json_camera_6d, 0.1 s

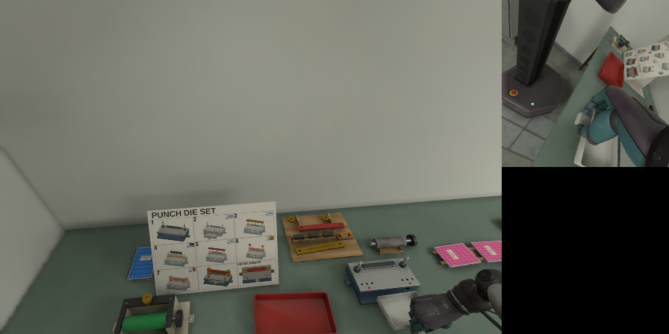R 481 467 681, 0 79 61, -99 7 -9, 9, tips 15 29 124, 15 62 125, 6 45 63, -10 43 56, -22 42 51. Base. Camera 846, 0 -79 -61
{"arm": {"position": [0.481, 0.467, 0.681], "rotation": [0.109, 0.606, -0.788, -0.994, 0.065, -0.087], "gripper": 0.009, "thumb": [0.015, 0.029, 0.124], "index": [0.015, 0.062, 0.125], "middle": [0.006, 0.045, 0.063], "ring": [-0.010, 0.043, 0.056], "little": [-0.022, 0.042, 0.051]}, "base": [0.000, 0.000, 0.000]}

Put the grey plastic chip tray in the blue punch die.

{"arm": {"position": [0.479, 0.469, 0.684], "rotation": [0.096, 0.607, -0.789, -0.995, 0.057, -0.077], "gripper": 0.000, "thumb": [0.017, 0.056, 0.114], "index": [0.020, 0.034, 0.113], "middle": [0.006, 0.045, 0.063], "ring": [-0.010, 0.042, 0.056], "little": [-0.022, 0.042, 0.051]}, "base": [0.000, 0.000, 0.000]}
